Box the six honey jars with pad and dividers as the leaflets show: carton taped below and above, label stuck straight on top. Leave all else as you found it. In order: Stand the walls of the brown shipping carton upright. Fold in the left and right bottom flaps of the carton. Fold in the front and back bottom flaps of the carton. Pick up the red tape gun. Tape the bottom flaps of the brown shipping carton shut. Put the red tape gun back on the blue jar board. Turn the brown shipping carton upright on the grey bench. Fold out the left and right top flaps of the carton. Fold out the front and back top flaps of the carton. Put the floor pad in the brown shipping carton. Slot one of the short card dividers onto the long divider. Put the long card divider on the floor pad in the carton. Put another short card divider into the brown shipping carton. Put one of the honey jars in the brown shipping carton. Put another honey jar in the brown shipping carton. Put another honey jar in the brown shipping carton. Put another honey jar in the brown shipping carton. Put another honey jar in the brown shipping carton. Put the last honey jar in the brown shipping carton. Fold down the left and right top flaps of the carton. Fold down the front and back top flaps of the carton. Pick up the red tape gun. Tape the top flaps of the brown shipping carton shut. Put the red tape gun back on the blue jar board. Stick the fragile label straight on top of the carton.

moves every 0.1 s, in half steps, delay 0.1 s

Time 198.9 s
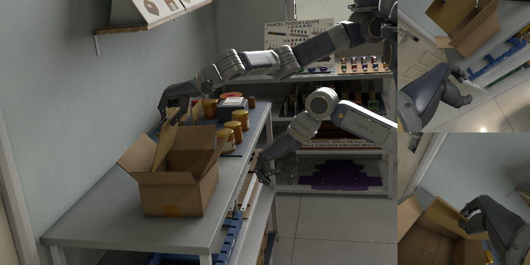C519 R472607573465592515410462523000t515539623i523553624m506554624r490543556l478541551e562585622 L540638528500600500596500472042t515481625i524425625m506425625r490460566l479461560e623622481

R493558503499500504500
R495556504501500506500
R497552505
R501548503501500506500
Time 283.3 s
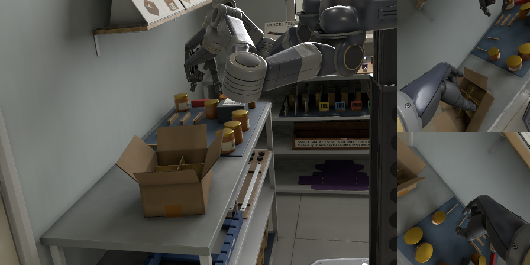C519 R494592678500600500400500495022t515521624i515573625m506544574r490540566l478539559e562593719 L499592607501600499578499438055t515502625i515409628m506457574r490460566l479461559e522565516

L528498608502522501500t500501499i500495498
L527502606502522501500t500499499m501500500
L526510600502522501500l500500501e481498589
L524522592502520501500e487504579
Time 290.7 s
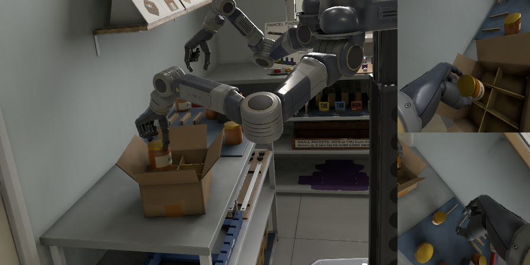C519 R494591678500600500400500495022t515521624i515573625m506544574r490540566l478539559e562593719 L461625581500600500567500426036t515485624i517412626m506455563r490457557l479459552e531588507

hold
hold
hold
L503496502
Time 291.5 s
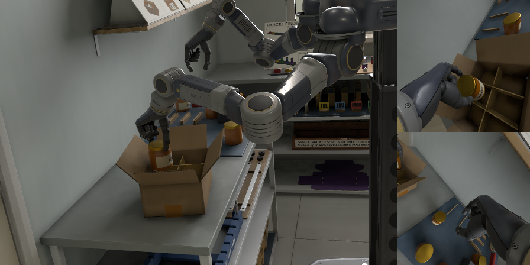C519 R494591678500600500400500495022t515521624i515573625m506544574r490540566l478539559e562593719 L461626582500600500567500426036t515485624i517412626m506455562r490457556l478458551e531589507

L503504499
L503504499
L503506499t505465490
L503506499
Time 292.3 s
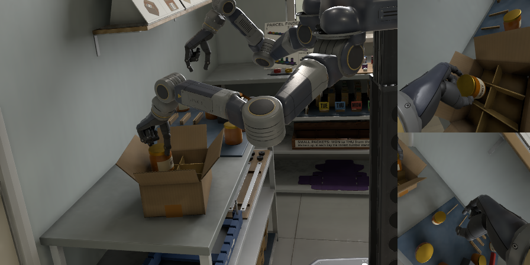C519 R494591678500600500400500495022t515521624i515573625m506544574r490540566l478539559e562593719 L461630582499600500567501426036t517485625i516413626m506455562r490457556l478458551e532591508

hold
hold
hold
L503498499t501464490
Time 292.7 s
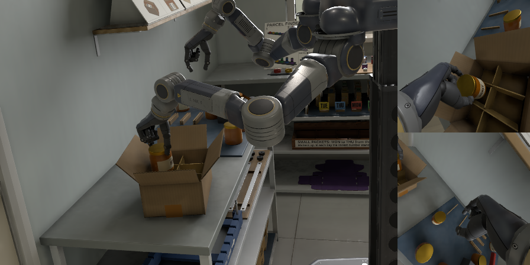C519 R494591678500600500400500495022t515521624i515573625m506544574r490540566l478539559e562593719 L461629582500600500567500426036t518485625i516413626m506455562r490457556l478458551e532591508

hold
L503492499
L504484501500502500500
L502478501
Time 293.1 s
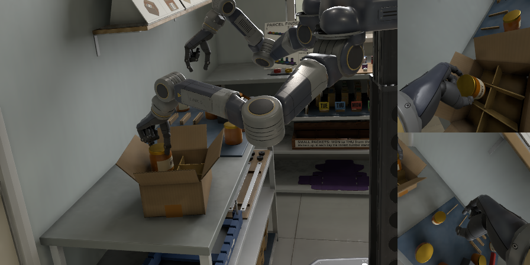C519 R494591678500600500400500495022t515521624i515573625m506544574r490540566l478539559e562593719 L461629582500600500567500426036t517485625i517413626m506455562r490457556l478458551e532591508

L502476501500500500500
L503482499
hold
L503494499
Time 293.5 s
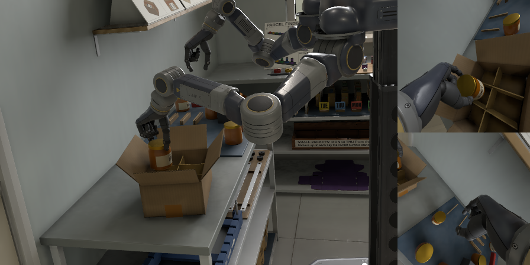C519 R494591678500600500400500495022t515521624i515573625m506544574r490540566l478539559e562593719 L461626582500600500567500426036t516485625i517413626m506455562r490457556l478458551e531589508

hold
hold
hold
L501500498
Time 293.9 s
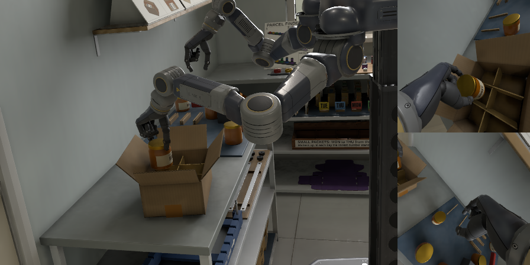C519 R494591678500600500400500495022t515521624i515573625m506544574r490540566l478539559e562593719 L461625582500600500567500426036t516485625i517413626m506455562r490457556l478458551e531589508

L502504497
L502506497
L501506498
L501506498
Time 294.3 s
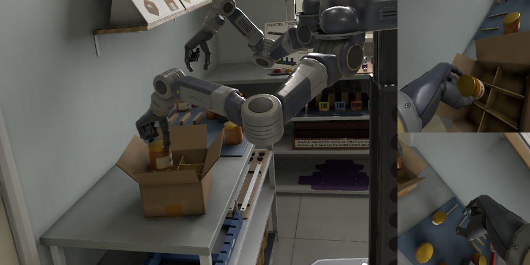C519 R494591678500600500400500495022t515521624i515573625m506544574r490540566l478539559e562593719 L461627582500600500567500426036t516485625i517413626m506455562r490457556l478458551e532590508

L503506499
L503504499
L503504499
L503506499
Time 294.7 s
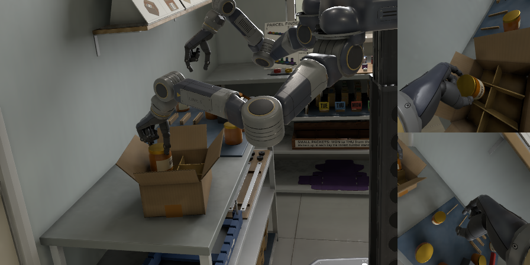C519 R494591678500600500400500495022t515521624i515573625m506544574r490540566l478539559e562593719 L461629582500600500567500426036t516485625i517413626m506455562r490457556l478458551e532591508

L503506499
L503502499
hold
hold
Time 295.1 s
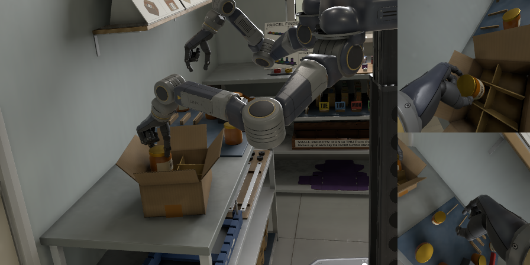C519 R494591678500600500400500495022t515521624i515573625m506544574r490540566l478539559e562593719 L461631581500600500567500426036t516485625i517413626m506455562r490457556l478458551e532592508

L504518501
L504538501e505516503
L503546499e507520505
L503544499e507520505
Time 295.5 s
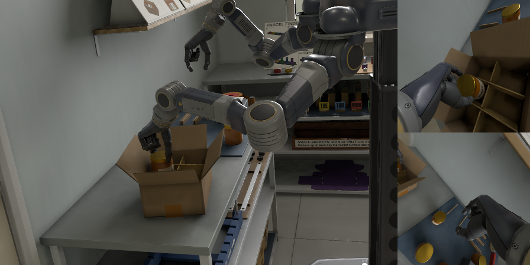C519 R494591678500600500400500495022t515521624i515573625m506544574r490540566l478539559e562593719 L461637582500600500567500426036t516485625i517413626m506455562r490457556l478458551e533594508

L504536501
L506530499
L503522499
L503516499
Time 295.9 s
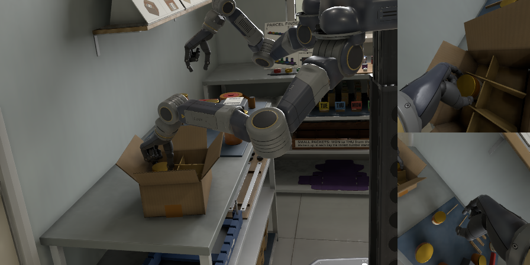C519 R494591678500600500400500495022t515521624i515573625m506544574r490540566l478539559e562593719 L461645581500600500567500426036t516485625i517413626m506455562r490457556l478458551e535599509

L502508501
hold
hold
hold
L503494499
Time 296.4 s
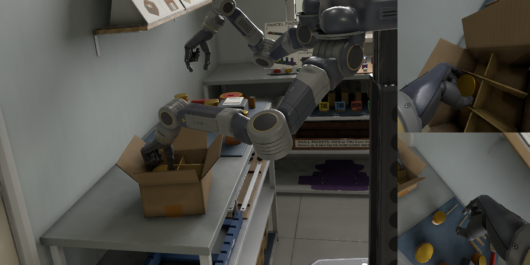C519 R494591678500600500400500495022t515521624i515573625m506544574r490540566l478539559e562593719 L461648582500600500567500426036t516485625i517413626m506455562r490457556l478458551e535600509

L503496499500498500500t502472494i501528497
Lt500490499i500510500
Lt500501500i500499500
Lt500502500i500498500
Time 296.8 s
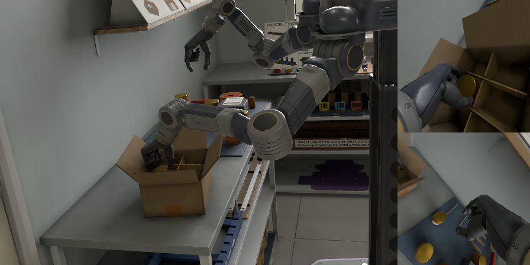C519 R494591678500600500400500495022t515521624i515573625m506544574r490540566l478539559e562593719 L461648582500600500567500426038t516486625i516412626m506455562r490457556l478458551e535600509

Lt500502500i500497500
Lt500503499i500497500
L503496499
L503482499t500507500i499500500m500501505r500501502l500501501
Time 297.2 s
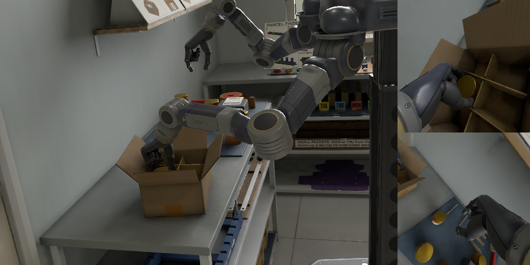C519 R494591678500600500400500495022t515521624i515573625m506544574r490540566l478539559e562593719 L461647582500600500567500426043t516489624i516408626m506455562r490457556l478458551e535600509

L503462499t499507500m500502507r500502506l501502505
L501436498i499502499m500502507r500501504l500502504e487468494
L501414498t499504500i499500499m500500506r500501503l500502506e483456493
L503398499m500499504r500502504l500501504e480446494
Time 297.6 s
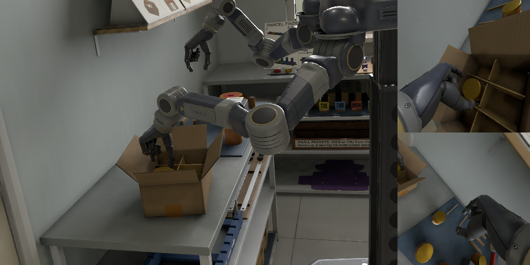C519 R494591678500600500400500495022t515521624i515573625m506544574r490540566l478539559e562593719 L461637581500600500568500426048t515496624i515410626m506458570r490459560l478460555e534596508

R503498507 L504392505i500498500m500499503l501500504e476442500
R506498541500508500500 L509400533500502500500e472448512
R509500579500514500500 L515416563500504500500t500501500i500499500r500500502e461450532
R513500598500516500500 L520448591500506500500e457464548
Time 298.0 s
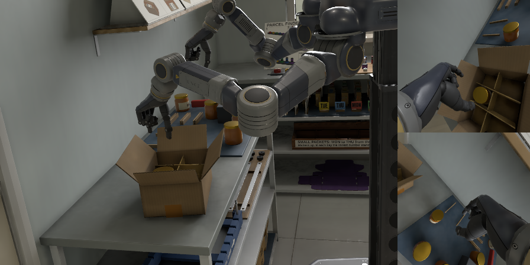C519 R495591684500600501400500499022t515521624i515573625m506544574r490540566l478539559e563593720 L462615586500600500567500425052t515499624i515408625m506457574r490461564l479461559e529584508

R512500600500516500500 L524478606500508500500t500501500i500499500r500499501e458482561
R511500597500518500500 L524494611500508500500e460490569
R509500589500516500500 L524498611500508500500t500501500i500499500e463486572
R507498553502510501500 L525498612502508501500e466486578
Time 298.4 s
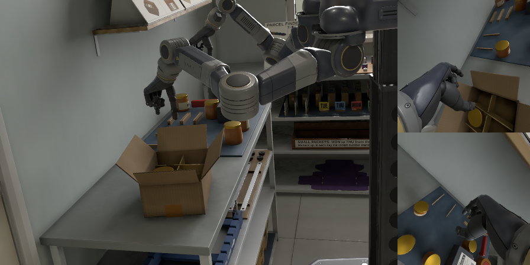C519 R497592706500600500401500512022t515521624i515573625m506544574r490540566l478539559e573595724 L467610610500600500562500422053t515499624i515407625m506457574r490460566l479460560e520579521

L525498612502508501500t500501500i500499500e471488582
L525500612502508501500e475490590
R502498497500500500500 L525498612502508501500t500501500i500499500e481492596
L525498612502508501500e488492596
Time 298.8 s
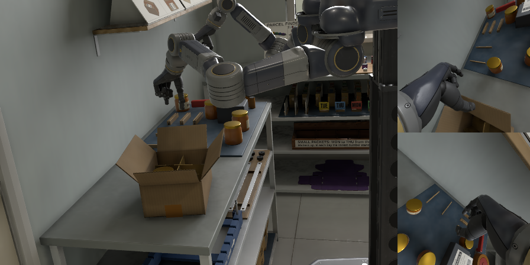C519 R497592710500600500401500515022t515521624i515573625m506544574r490540566l478539559e576595724 L473610635500600500557500418055t515500624i515406625m506457574r490460566l479460560e514575539

L525502609502508501500t500501500i500499500e494488598
L524514599500508500500
L521530587502506501500
L515558566502504501500
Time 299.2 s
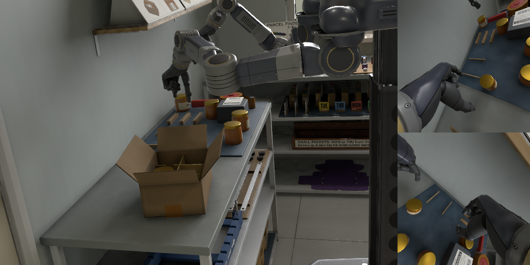C519 R497592711500600500401500515022t515521624i515573625m506544574r490540566l478539559e576595724 L478612659501600500552499415056t515502624i515405625m506457574r490460566l479460560e512573560

L512580550
L510598536502502501500e514542536
L508600527e515542532
R502498497 L505564513502502501500
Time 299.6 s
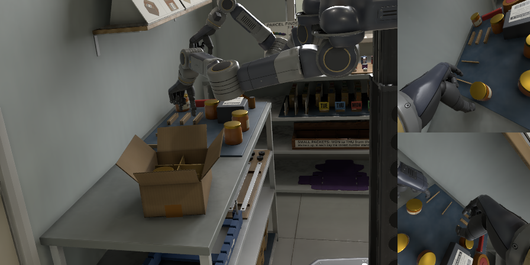C519 R497592711500600500401500515022t515521624i515573625m506544574r490540566l478539559e576595724 L480631670501600500550500414056t515502624i515405625m506457574r490460566l479460560e515581572

hold
hold
L502498497
hold
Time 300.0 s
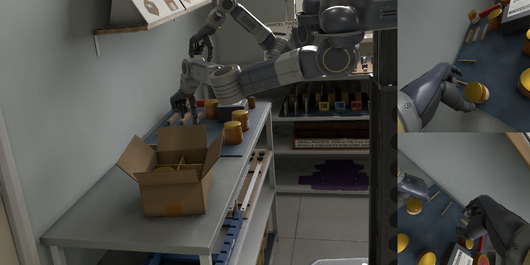C519 R497592710500600500401500515022t515521624i515573625m506544574r490540566l478539559e576595724 L480636672500600500550500413056t515502624i515405625m506457574r490460566l479460560e517584574

hold
hold
L501498496
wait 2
L504500498
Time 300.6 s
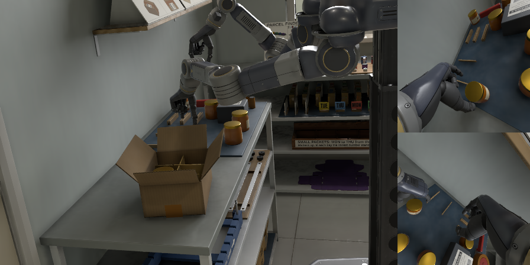C519 R497592710500600500401500515022t515521624i515573625m506544574r490540566l478539559e576595724 L480636672500600500550500413056t515502624i515405625m506457574r490460566l479460560e517585573

hold
L502472489500496500500t500496501i500504501
L503426478500492500500t501484501i501516501m500500498r500500498l500500498
L503400463500488500500t500495500i500504500m500500501r500500501l500501500e483452472
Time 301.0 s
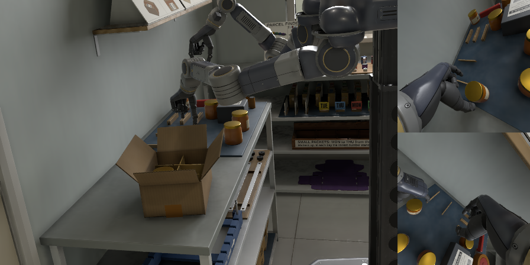C519 R497592711500600500401500515022t515521624i515573625m506544574r490540566l478539559e576595724 L480634671500600500551500414055t515501624i515406625m506457574r490460566l479460560e516584573

L504404455500486500500t500499499i500501499m500500501r500500501e484450463
L505422440500482500500t500500499i500501499l500500501
L504446423498478499500t500497500
L504468406498474499500t500495500i500505500
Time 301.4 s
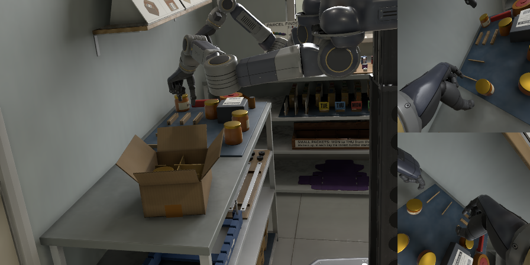C519 R497592710500600500401500515022t515521624i515573625m506544574r490540566l478539559e576595725 L481615661500600501560501420044t515494624i515413625m506457574r490460566l479461560e513574563

L506486392500470500500t500495500i500505500e499492412
L506496385500468500500t500491500i500505500e506492407
L507500384498468499500t500497500i500505500
L507500384498468499500t500491500i500511500
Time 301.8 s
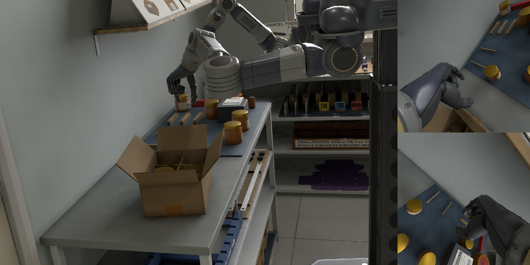C519 R497592710500600500401500514022t515521624i515573625m506544574r490540566l478539559e576595724 L481610639499600501576501435034t515487624i515420625m506457574r490460566l479461560e513572544

L507500384498466499500t500498500i500504500e524506415
L507500384498466499500t501488498i501511498m500500498r500500498l500500498e529502418
L507502384498466499500t500496500i500506500m500499500r499500500l501500500e534502422
L506504385498464499500t499497500i499503500m500500501e539502422
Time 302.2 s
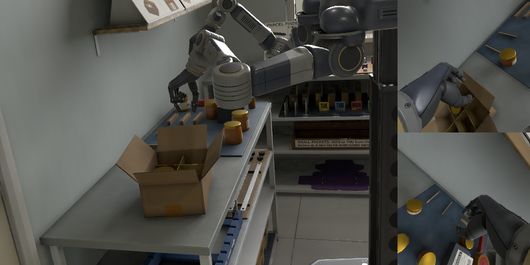C519 R497592710500600500401500514022t515521624i515573625m506544574r490540566l478539559e576595724 L482610614499600500590501457022t515479624i516429625m506457574r490460566l479461559e518573524

L506508388498466499500t499499501i499501501m500500501r500500501l500500501e544506426
L506524400498470499500t500497500i500503500e544514436
L505550419498478499500t500496500i500504500
L504574437500484500500t500495500i500505500
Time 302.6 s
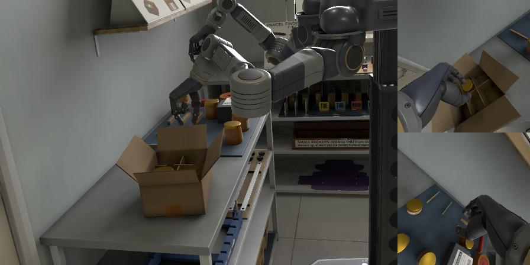C519 R497592710500600500401500515022t515521624i515573625m506544574r490540566l478539559e576595724 L483613590499600500598501481015t515475624i515433625m506456574r490460566l479461560e527575508

L503590453500490500500t500496500i500504500e539550471
L501586470500494500500t500496500i500505500e530540481
L502568487t500496500i501505500
L502554497t500496500i501505500
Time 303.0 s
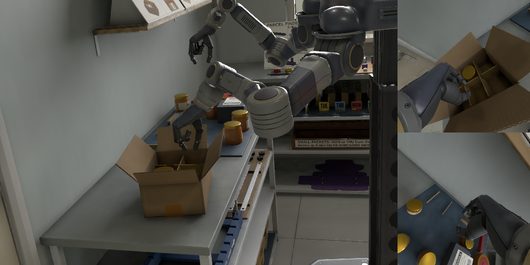C519 R497592710500600500401500515022t515521624i515573625m506544574r490540566l478539559e576595724 L483631579500600500599500489008t515470624i515439625m506456574r490460566l478461560e536585501

L503548499t500496500i501505500
L503548499t500496500i500505500
L501550498t500495500i500505500
L501538496t500495500i501504500e506514502
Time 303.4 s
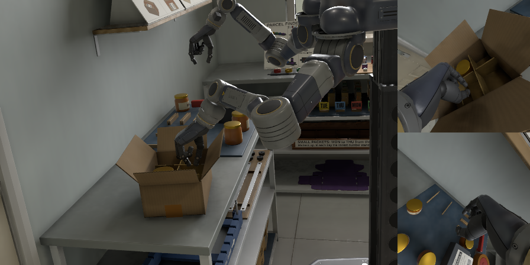C519 R497592710500600500401500515022t515521624i515573625m506544574r490540566l478539559e576595724 L483643579500600500599500490000t515465624i516445626m506456574r490460566l478461560e538591501

L501516488t500495500
L500502483t500495500i500502500
L501498481t500492497i501510497m500500499r500500499l500500499
L501498481t502482492i503520491m500500497r500500497l501500497
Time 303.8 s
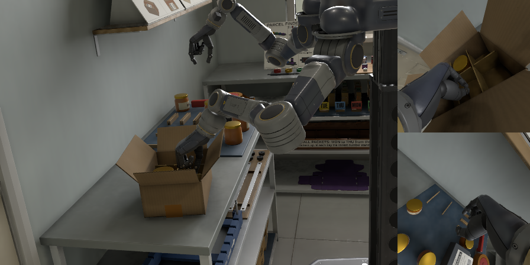C519 R497592710500600500401500515022t515521624i515573625m506544574r490540566l478539559e576595724 L483648577500600500599500490000t515460625i517448626m506456574r490460566l478461560e540593500

L500498483t501489495i502513495m500500497
L500498483t500497499i500504499m500500497r500500497l501499497
L501498481m500500497r500500497l500500498
L502500494i501504499m500500497r500500497l500500498
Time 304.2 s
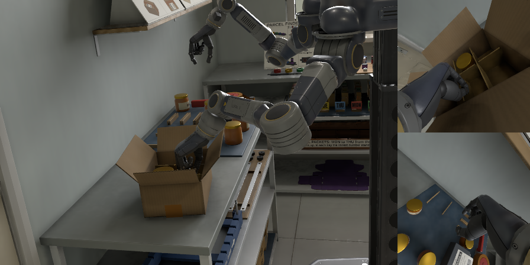C519 R497592710500600500401500515022t515521624i515573625m506544574r490540566l478539559e576595724 L483648573500600500599500490000t515460624i517449625m506456571r490460563l479460557e543593498

L503500514i501503499m500500497r500499498l500499498
L504500529t501496498m500500499l500499499
L505498535e471500524
L505498532t500497499i500501500m500500501r500500501l500500501
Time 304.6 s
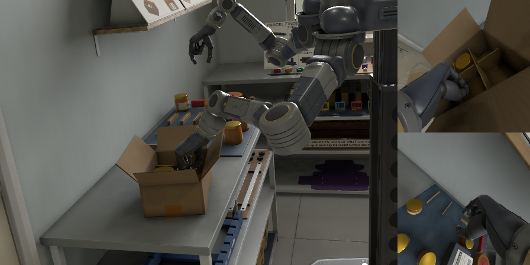C519 R497592710500600500401500515022t515521624i515573625m506544574r490540566l478539559e576595724 L483648575500600500599500489000t515461624i517450625m506456567r490459560l479459554e542594499

L504498522t500495498i500501499m500500501
L503498517
L503500514
L503500517
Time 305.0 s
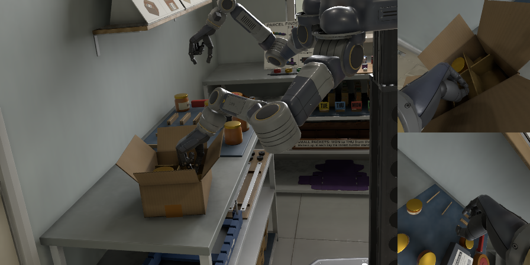C519 R497592710500600500401500515022t515521624i515573625m506544574r490540566l478539559e576595724 L483648581500600500599500490000t514460623i517449625m506456568r490459561l478459555e538594503

L503500517t501497499r500499500
L504500515
L504498515
L502498504
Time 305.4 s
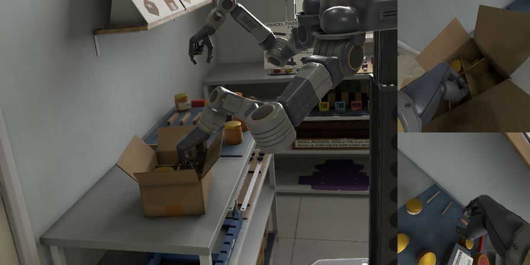C519 R497592710500600500401500515022t515521624i515573625m506544574r490540566l478539559e576595724 L484648584500600500599500490000t515460623i517448625m506456568r490459561l478459555e535595506

L501498484
L500498468
L498500464e516488480
L499480473t500498500i500502500
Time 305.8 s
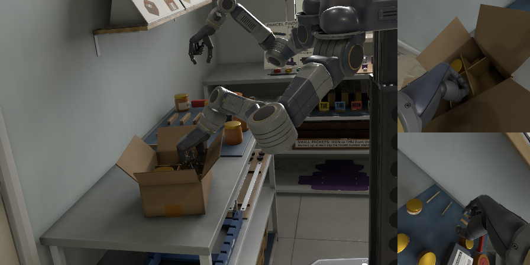C519 R497592710500600500401500515022t515521624i515573625m506544574r490540566l478539559e576595724 L484648582500600500599500490000t515460623i517448625m506456568r490459561l478459555e537595504

L502446487t500502500i500498500m500500502r500500502l500500501
L501422496t500509501i499489501m500500505r500502503l500500502
L503416499t500511500i499487500m500500505r500501505e483456500
L503418499t500506500i498489500r500501503l500500502e481450504
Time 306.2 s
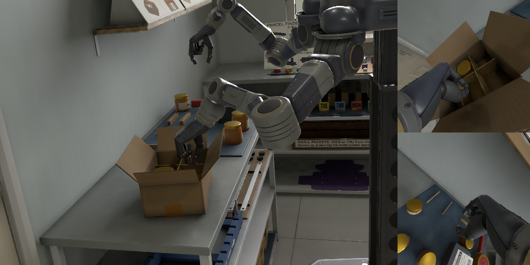C519 R497592710500600500401500515022t515521624i515573625m506544574r490540566l478539559e576595724 L483638578499600500599501490000t515463624i517448626m506456571r491459563l478460556e538589501

L500418500t500507500i499490498e483454503
L502436501l501501502
L503470499
Ll500501501
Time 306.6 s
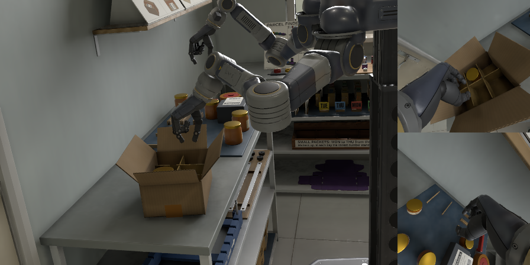C519 R497592710500600500401500515022t515521624i515573625m506544574r490540566l478539559e576595724 L483621579499600500599501490013t515473624i515433625m506456574r491460566l478460558e535580501

hold
hold
hold
L500464532500508500500t501503500i500497500
L500434568500516500500t501505500i500494500
